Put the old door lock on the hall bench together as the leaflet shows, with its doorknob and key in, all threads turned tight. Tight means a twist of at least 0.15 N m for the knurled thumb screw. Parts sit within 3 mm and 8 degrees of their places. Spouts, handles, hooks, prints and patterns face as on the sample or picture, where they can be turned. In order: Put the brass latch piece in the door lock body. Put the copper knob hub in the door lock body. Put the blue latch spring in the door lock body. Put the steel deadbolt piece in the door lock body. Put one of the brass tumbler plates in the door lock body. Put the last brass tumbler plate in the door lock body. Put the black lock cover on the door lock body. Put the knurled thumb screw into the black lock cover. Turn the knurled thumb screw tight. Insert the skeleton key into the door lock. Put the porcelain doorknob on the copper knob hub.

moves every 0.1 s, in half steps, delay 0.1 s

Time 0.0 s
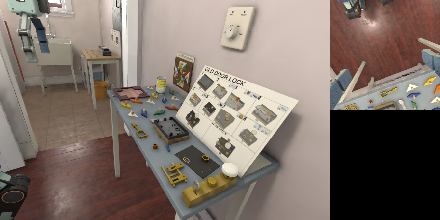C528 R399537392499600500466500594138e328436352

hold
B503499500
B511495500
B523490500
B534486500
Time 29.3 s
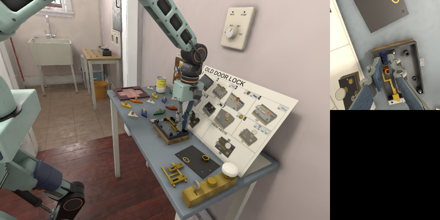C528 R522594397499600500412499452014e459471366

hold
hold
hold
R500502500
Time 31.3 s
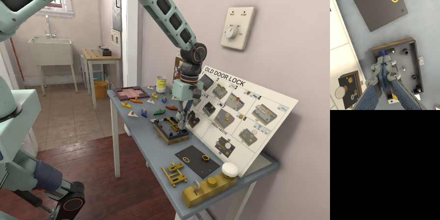C528 R521592398499600500412499452000e458470366

R444500554500498500500
R433502566e468480539
R427502569500498500500
R430504566
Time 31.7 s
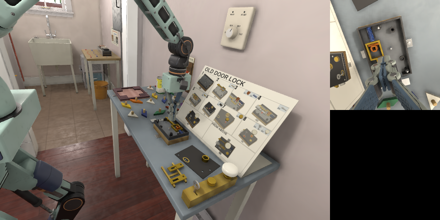C528 R510590409500600500413500451000e452465371

R446506550
R459506538501498502500
R464514534
R465522536
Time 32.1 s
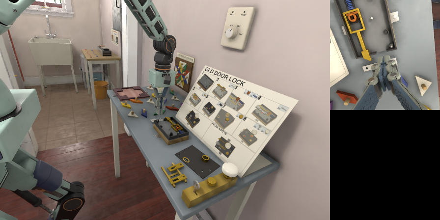C528 R498591420500600499413500451000e446463378

R471524528
R483520514
R492512507
hold
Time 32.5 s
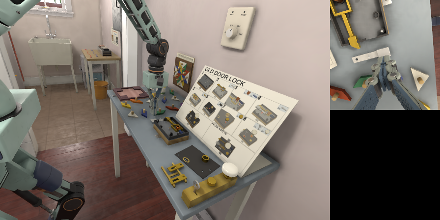C528 R491596427500600500413500450000e446465382

hold
hold
hold
R503504497500498500540
R503506495
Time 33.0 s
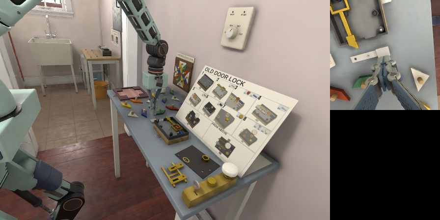C528 R491596427499600500413499450000e446465382

R505510493
R505512493
R505516493
R505522493
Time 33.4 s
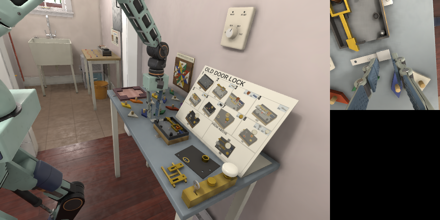C528 R492598425499600500414499450036e447466382

R503526495
R502522499
R500512500
hold
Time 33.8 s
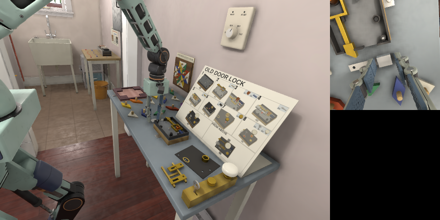C528 R493603424499600500414499450040e449469383

hold
hold
R500500500498500501460
hold
hold
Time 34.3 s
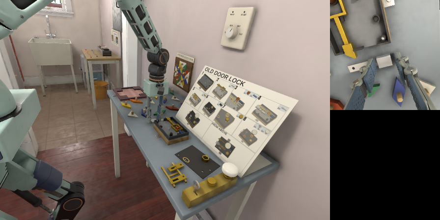C528 R492603424499600500414499450040e449469383

hold
hold
hold
hold
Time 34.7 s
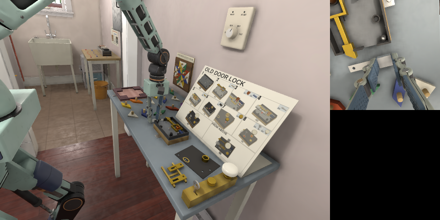C528 R493603424499600499414499450029e449469383

hold
R500482500
R500462500500502500500
R503444497500516500500
R506440495500532500500
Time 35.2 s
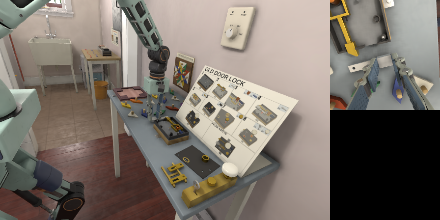C528 R492600424499600499413499450028e448467382

R509456492500544500500
R511478491500554500500
R512494489499566498500
R514500485499578498500
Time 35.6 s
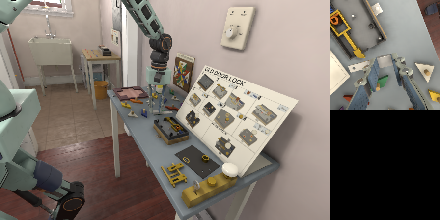C528 R494590423499600500402499480028e444462381

R515502487500582500500
R517502486502584499500e489504521
R517502486502584499500
R514500485500582500500
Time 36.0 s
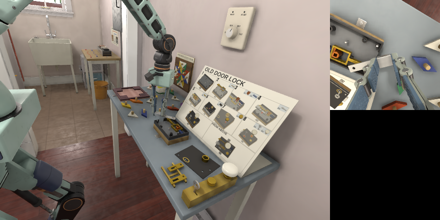C528 R498591420499600500409500541028e441463384

R514500488500572500500
R511502491499558498500
R508508493499540498500
R505512496500522500500
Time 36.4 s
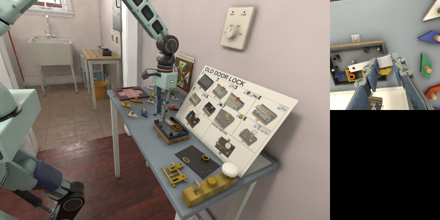C528 R500591417500600500440500580028e440464388

R502510496
hold
hold
hold
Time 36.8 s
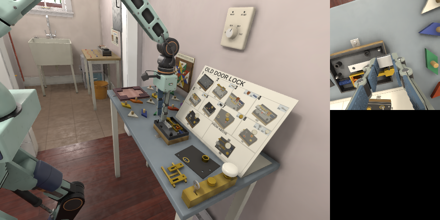C528 R501593416500600499452500588028e441465388

R501500502500502500500
R501504502
R500510500
R500516500
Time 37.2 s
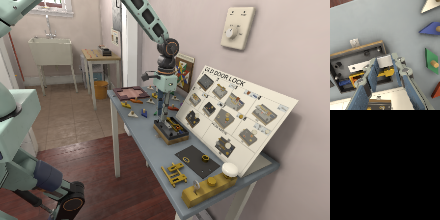C528 R501594416500600499453500588028e441465389

R500520500
R500518500
R500510500
hold
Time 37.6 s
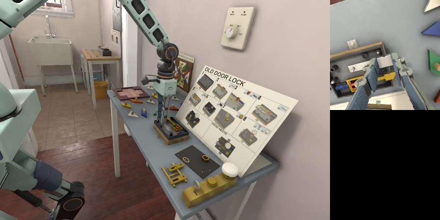C528 R501597416500600499453500588028e442467390

hold
R500502500500500500510
R500502500500500500506
hold
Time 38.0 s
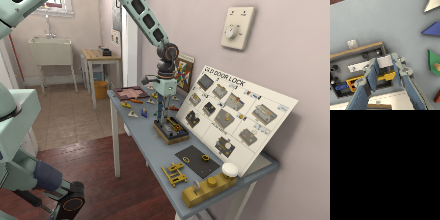C528 R501597416500600500453500588029e442467390

hold
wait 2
R500484500
R500466497
R501462486
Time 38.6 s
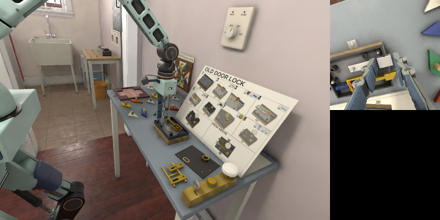C528 R501596416500600500453500588035e442467389

R505470472
R510486451500498500500
R514496432
R518502415498498501500
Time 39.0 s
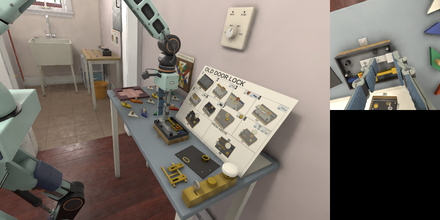C528 R502590410500600500452500588035e440462385

R520504405
R521504402500498500500
R519504403500496500500
R521506402
